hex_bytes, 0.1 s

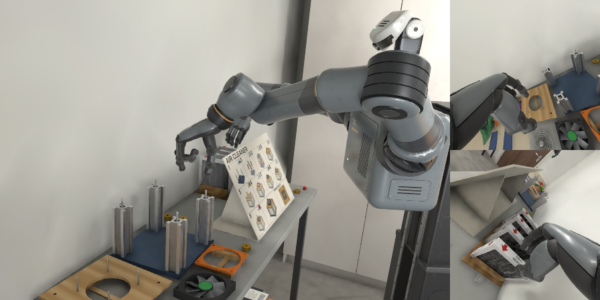R 83 512 1803, -23 97 11, -43 0 -90, 34, tips 17 21 124, 26 72 125, 6 72 125, -15 73 121. L -54 343 965, 0 100 1, 98 0 -20, 31, tips 17 -13 124, 26 -79 125, 6 -43 74, -13 -40 67. Base. Camera 697, 2 29 96, 100 -6 0

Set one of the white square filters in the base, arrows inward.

800800800800800800A60800800800800800800800800800800800800800800800800800800ACB800800800800800800800800800800800800800800800
